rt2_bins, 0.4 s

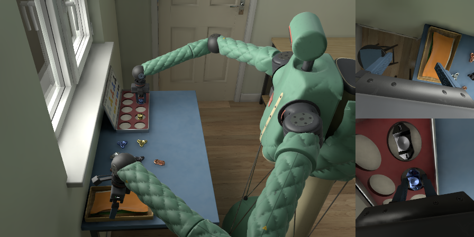R 871 -441 26, 0 0 -100, -98 -21 0, 36. L 748 475 213, 26 5 -97, 20 -98 0, 110. Base. Camera 427 1175 1217, 10 -77 -63, -99 -14 2

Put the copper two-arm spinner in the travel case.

0 127 131 148 128 128 130 171 128 128 128 128 128 128 0 128 128 128
